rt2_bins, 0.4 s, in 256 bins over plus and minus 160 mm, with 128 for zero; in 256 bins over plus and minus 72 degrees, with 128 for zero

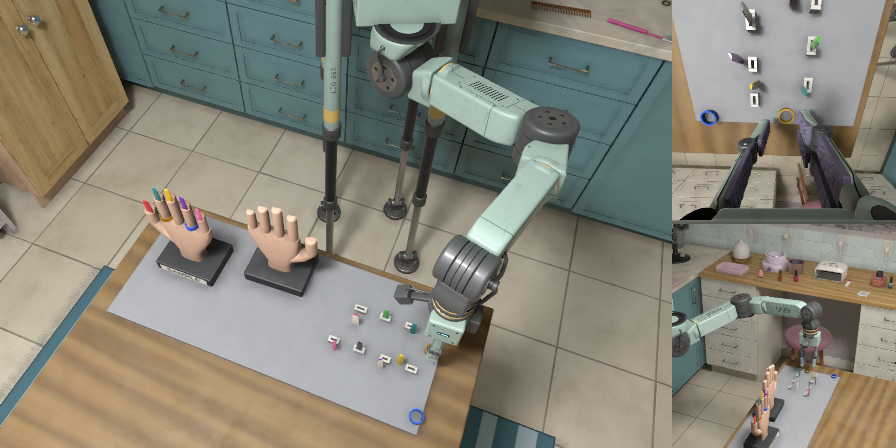R 802 -1 62, 0 0 -100, -92 39 0, 36. Camera 1144 -201 919, -57 4 -82, 6 100 1

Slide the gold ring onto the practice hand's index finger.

0 126 127 106 128 128 128 179
